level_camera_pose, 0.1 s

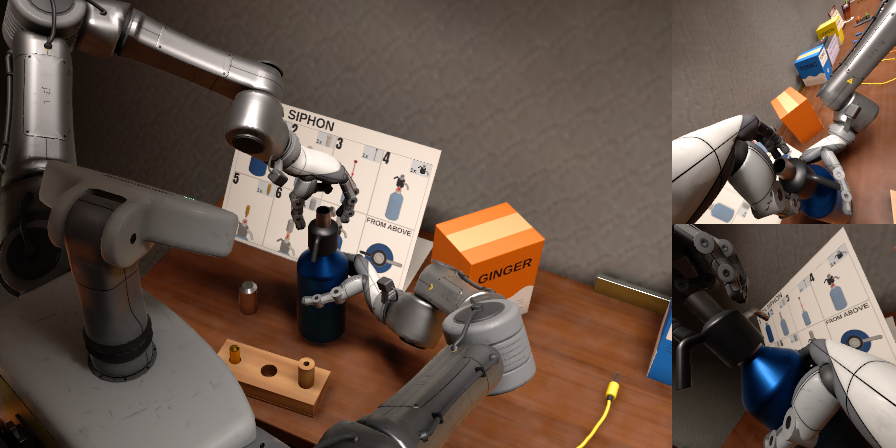R -8 1087 1150, -95 26 16, 16 -1 99, 77, tips 10 -1 133, 26 94 136, 8 92 137, -10 96 132. L 5 942 1145, 1 100 0, -91 1 -41, 59, tips 12 -13 134, 26 -88 136, 7 -88 135, -11 -45 63. Base. Camera 1212, 2 64 77, 100 -3 0
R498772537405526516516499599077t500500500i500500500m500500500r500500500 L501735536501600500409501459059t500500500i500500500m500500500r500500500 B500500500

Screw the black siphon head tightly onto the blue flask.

R498771537405527516516500599062t491531498i498481500m499475494r500495500 L501734536500600499422500438068t500505500i500495500m500495500r500502507
